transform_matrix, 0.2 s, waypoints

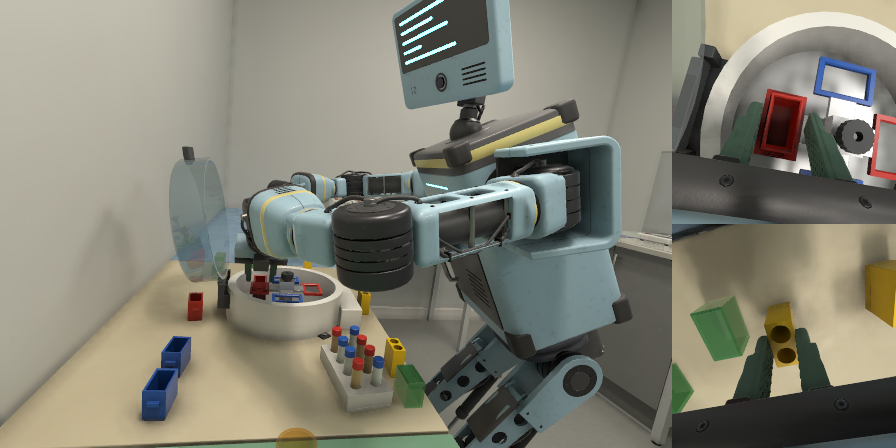R 562 -253 57, 0 0 -100, -99 -16 0, 22. L 557 33 91, 10 -57 -81, -98 -18 0, 41. Base. Camera 415 819 366, -3 -99 -17, -99 1 10
right matrix: 0.165 -0.986 0.001 0.562 -0.986 -0.165 0.001 -0.253 0.000 -0.001 -1.000 0.057; gripper: 0.022
left matrix: 0.143 -0.984 0.104 0.557 -0.801 -0.177 -0.572 0.033 0.582 -0.002 -0.814 0.091; gripper: 0.041
base: 0.000 0.000 0.000

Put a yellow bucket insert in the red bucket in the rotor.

right matrix: 0.165 -0.986 0.001 0.562 -0.986 -0.165 0.001 -0.253 -0.001 -0.001 -1.000 0.073; gripper: 0.014
left matrix: 0.143 -0.984 0.104 0.555 -0.804 -0.177 -0.568 0.036 0.577 -0.002 -0.816 0.123
